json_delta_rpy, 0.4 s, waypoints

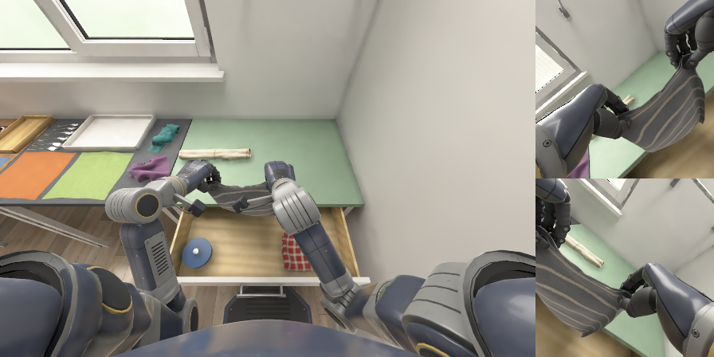R 413 -8 1040, 31 7 -95, 94 12 31, 0, tips 16 42 122, 21 56 126, 4 56 125, -13 51 122, -27 52 109. L 412 162 1039, 27 -19 -94, -90 29 -32, 0, tips 15 -40 123, 20 -55 125, 4 -55 125, -12 -49 122, -28 -51 109. Base. Head 0 54. Camera 105 1 1497, 58 0 -81, 0 -100 0

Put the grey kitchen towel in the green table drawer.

{"right": {"position": {"x": -0.5, "y": -0.9, "z": -38.6}, "rotation": {"roll": 0.1, "pitch": 0.0, "yaw": 0.0}, "thumb": {"thumb_x": 0.9, "thumb_y": 13.7, "thumb_z": -5.6}, "index": {"index_x": -1.4, "index_y": -11.4, "index_z": -4.2}, "middle": {"middle_x": 0.9, "middle_y": -4.2, "middle_z": -2.3}, "ring": {"ring_x": 0.0, "ring_y": 0.8, "ring_z": 0.0}, "little": {"little_x": 0.1, "little_y": 0.0, "little_z": 0.0}}, "left": {"position": {"x": -1.8, "y": -0.4, "z": -37.6}, "rotation": {"roll": 0.0, "pitch": 0.0, "yaw": 0.1}, "thumb": {"thumb_x": 1.6, "thumb_y": -16.1, "thumb_z": -6.9}, "index": {"index_x": 0.0, "index_y": 11.0, "index_z": -4.1}, "middle": {"middle_x": 0.5, "middle_y": 4.8, "middle_z": -2.4}, "ring": {"ring_x": 0.0, "ring_y": -0.6, "ring_z": -0.1}, "little": {"little_x": 0.1, "little_y": -0.5, "little_z": 0.0}}, "base": {"forward": -0.1, "left": 0.0, "turn_left": 0.0}}
